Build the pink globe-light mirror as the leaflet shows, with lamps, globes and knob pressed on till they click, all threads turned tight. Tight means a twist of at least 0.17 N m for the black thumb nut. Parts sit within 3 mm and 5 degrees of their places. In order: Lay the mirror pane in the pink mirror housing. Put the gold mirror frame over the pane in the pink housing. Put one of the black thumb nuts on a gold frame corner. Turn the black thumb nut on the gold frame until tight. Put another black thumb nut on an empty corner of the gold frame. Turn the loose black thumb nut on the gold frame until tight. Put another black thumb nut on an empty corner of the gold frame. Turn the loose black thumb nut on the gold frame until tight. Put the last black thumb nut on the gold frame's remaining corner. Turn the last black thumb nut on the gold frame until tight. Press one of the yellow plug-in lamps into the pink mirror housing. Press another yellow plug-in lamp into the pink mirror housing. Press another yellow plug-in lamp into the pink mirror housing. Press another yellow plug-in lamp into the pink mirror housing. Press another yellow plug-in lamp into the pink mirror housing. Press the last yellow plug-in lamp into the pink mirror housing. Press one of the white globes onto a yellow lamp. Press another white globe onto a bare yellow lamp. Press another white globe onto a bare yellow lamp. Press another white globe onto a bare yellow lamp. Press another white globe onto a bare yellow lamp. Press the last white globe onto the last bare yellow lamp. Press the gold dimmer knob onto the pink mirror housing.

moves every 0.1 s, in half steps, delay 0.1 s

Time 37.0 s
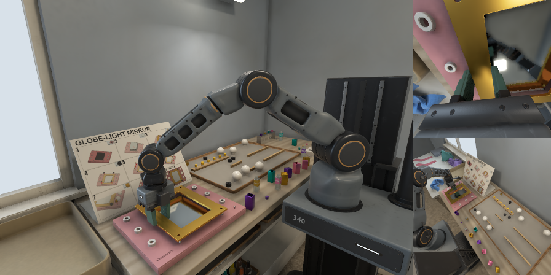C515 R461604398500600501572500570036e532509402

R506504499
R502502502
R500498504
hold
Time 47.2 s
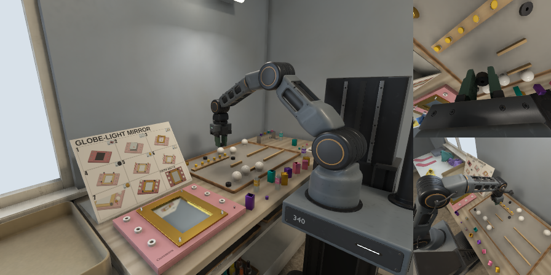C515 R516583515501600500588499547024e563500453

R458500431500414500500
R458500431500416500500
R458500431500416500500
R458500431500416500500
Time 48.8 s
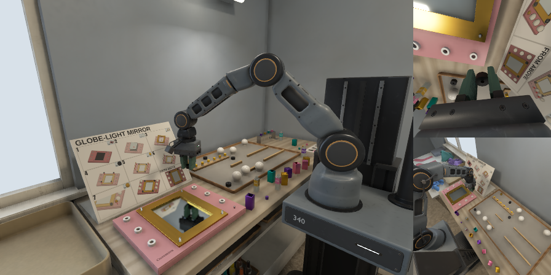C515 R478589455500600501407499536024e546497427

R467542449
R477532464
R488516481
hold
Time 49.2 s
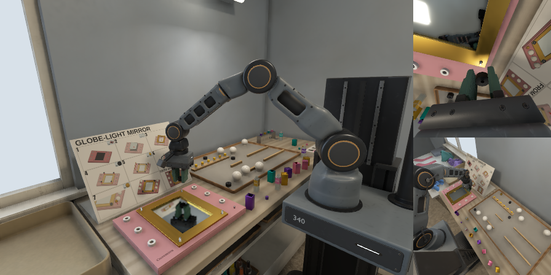C515 R473596447499600501406499533024e542501424

R500500500
hold
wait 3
R502518498
R504536496
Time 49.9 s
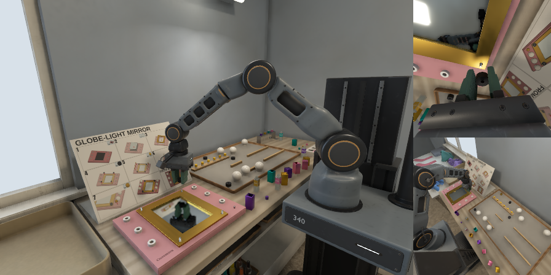C515 R473596447499600501406499533024e541501424

R502542496
R502532498
R500524498
R500518500
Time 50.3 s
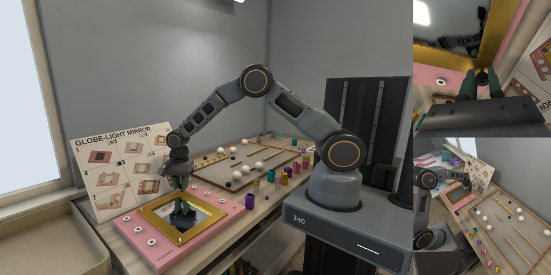C515 R473603446499600500406499533024e539504425

R500510500
hold
hold
R500500500500500500510
hold
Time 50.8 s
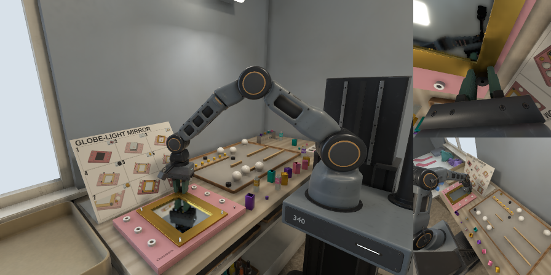C515 R473606446499600500406499533024e538505425

hold
hold
hold
hold
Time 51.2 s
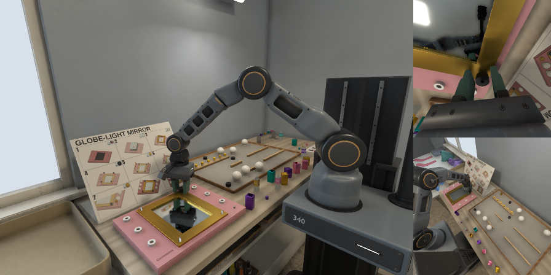C515 R473606446500600500406499533034e538505425

R500498502
R500494502
R500492502
hold
hold
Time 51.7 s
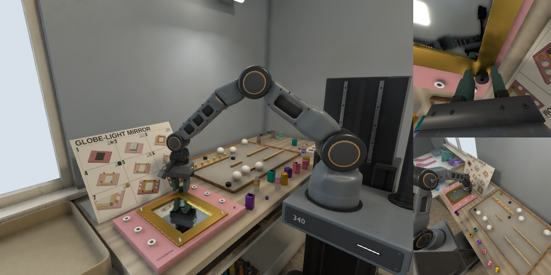C515 R473605446500600500406499533034e538504425

hold
R500500500500500500483
hold
hold
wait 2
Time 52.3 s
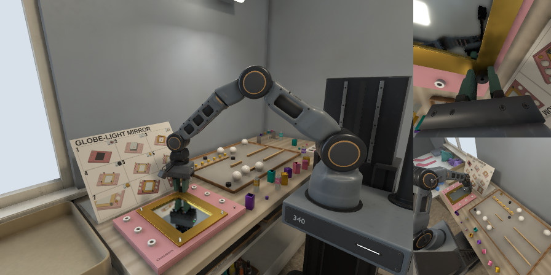C515 R473605446500600500406500533024e538504425

hold
R498500500500524500500
R498500500500568500504
R498500500500600500500
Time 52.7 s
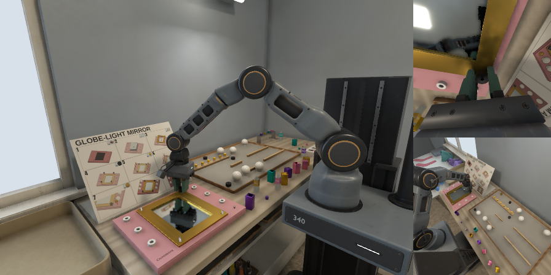C515 R473605446500600500415500552024e538505425

R500500500500612500500
R500500500500614500500
R500500500500614498500
R500500500500614498500
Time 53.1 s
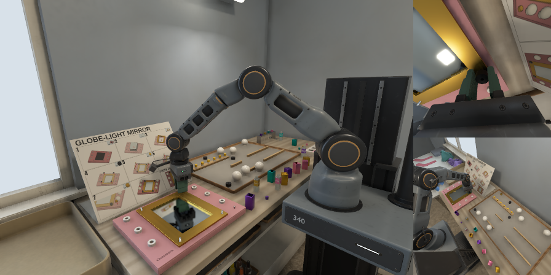C515 R473605446500600501479499598024e538505425

R502500498500614498500
R502500498500616498500
R502500498500614498500
R502500498500614498500
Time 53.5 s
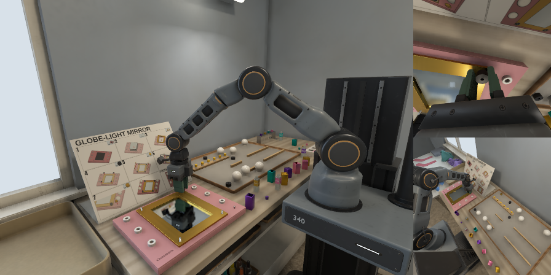C515 R473605447500600501549499587024e538505425

R502500496500614498500
R500500496500614498500
R500500496500614498500
R500500496500614498500
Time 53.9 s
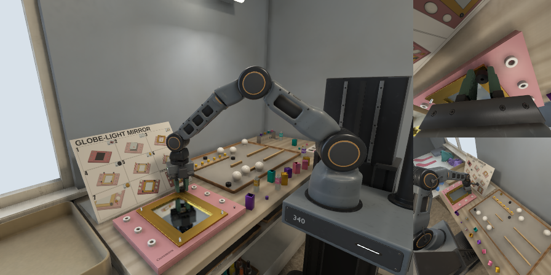C515 R473605447501600500597499525024e538505425

R500500496498614498500
R498500496498614500500
R497500494500614500500
R498500496500614500500
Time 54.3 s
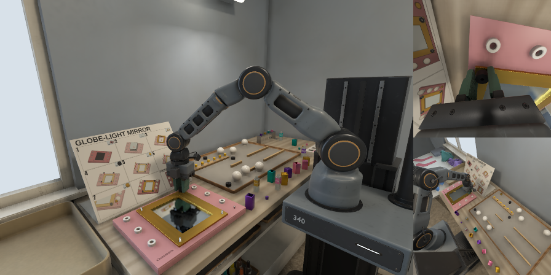C515 R474605447500600500578500438024e538505425

R496500496498616500500
R496500496498614500500
R496500496498614500500
R496500496498590500500
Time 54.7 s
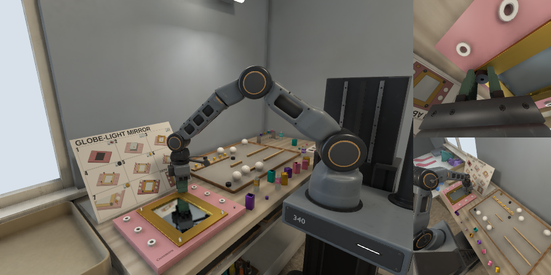C515 R474605446500600500518500402024e538505425

R496500496498546500500
hold
hold
R496500496500500500510
hold
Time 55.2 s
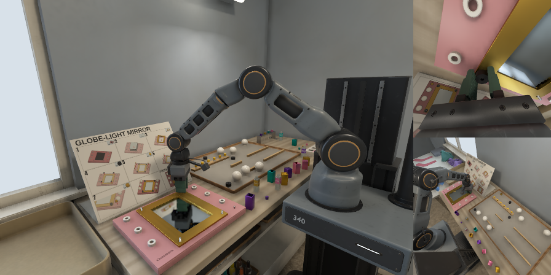C515 R474605446500600500488500401024e538505425

hold
R496500498
R500500500498492500500
R500500502500456502500
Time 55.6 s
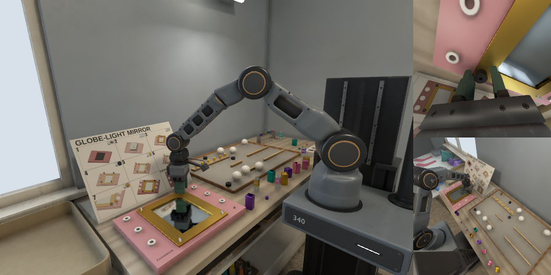C515 R473605446500600500488500401034e538505425

R500500500500416502500
R500500500500394500500
R500500500500390500500
R500500500500390500500
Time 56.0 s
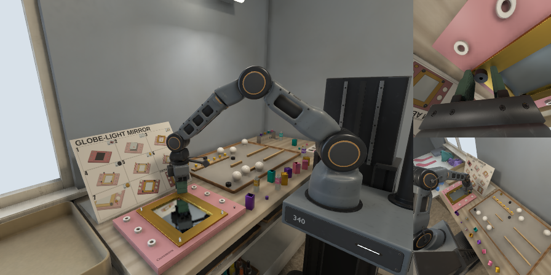C515 R473605446500600499545499411034e538505425

R502500500500390500500
R502500500500390500500
R500500500500390500500
R500500500500390502500
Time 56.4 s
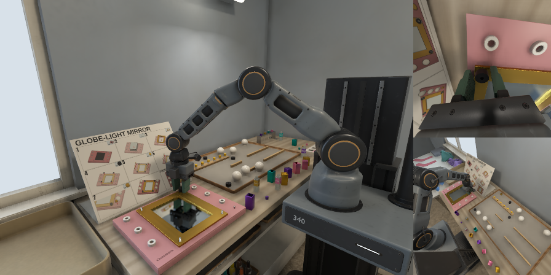C515 R473605446501600500595499469034e538505425

R500500500500390502500
R502500500500390500500
R500500500500390500500
R500500500500392500500
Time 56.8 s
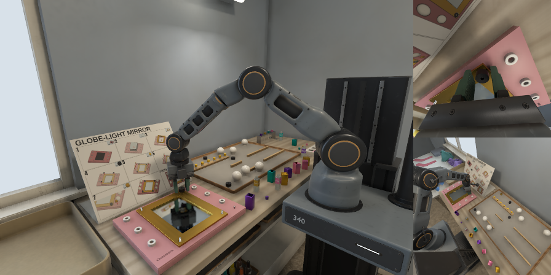C515 R473605446501600500593499537034e538505425

R500500500500392500500
R500500500500390500500
R500500500500390500500
R500500500500390500500
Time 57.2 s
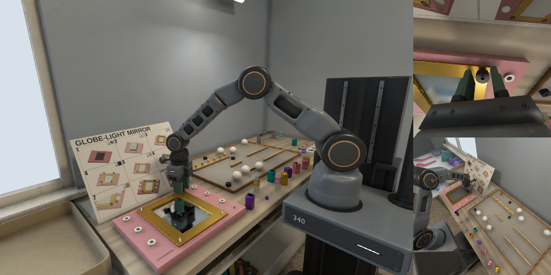C515 R473605446501600501531499595034e538505425

R500498500500390500500
R500498500500390502500
R500500500500390502500
R500500500500390500500
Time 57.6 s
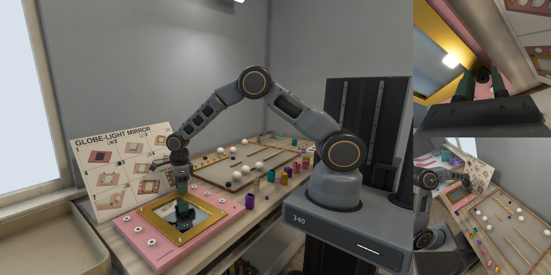C515 R473605446500600501454499589034e538504425

R500500500500390500500
R500500500500390500500
R500500500500392502500
R500500500500390500500
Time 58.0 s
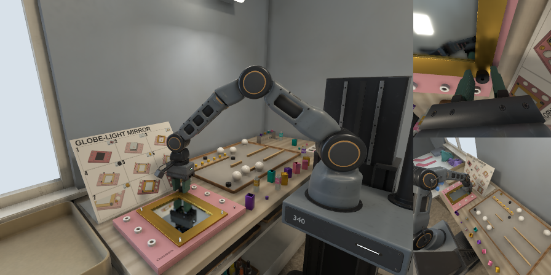C515 R473605446500600501408499539034e538504425

R500500500500390500500
R500500500500390500500
R500500500500390502500
R500500500500390502500
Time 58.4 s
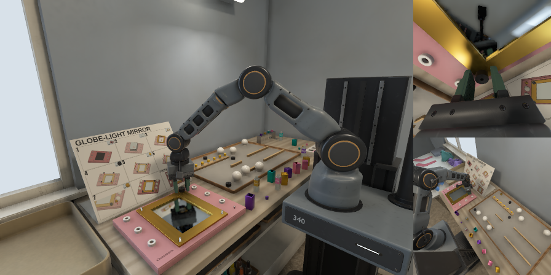C515 R473605446500600500407500463034e538505425

R500500500500398500500
R500500500500434500500
R500500500500474500500
hold
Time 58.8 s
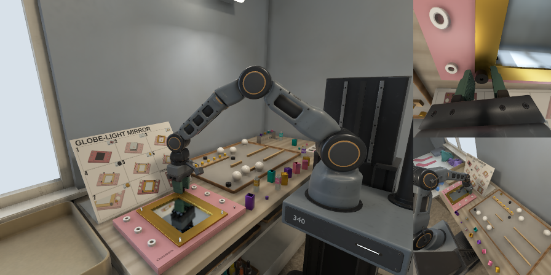C515 R473605446500600500451499413034e538505425

hold
R500500500500500500484
hold
hold
hold
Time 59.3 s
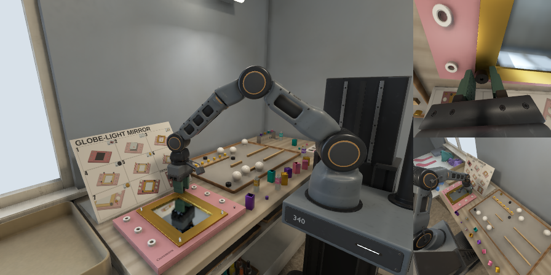C515 R474605446500600500452499412024e538505425

hold
hold
R500498498500508500493
R500500498500544500504
R500500498500584500500
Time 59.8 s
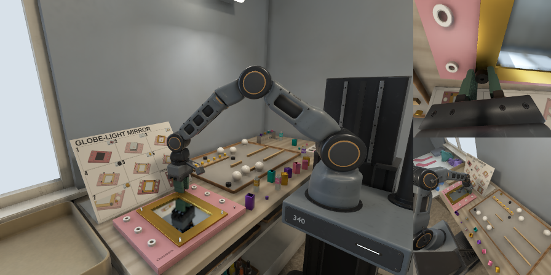C515 R474605446500600500451500413024e538505425

R500500498500606500500
R500500500500610500500
R500500500500612500500
R500500500500612498500
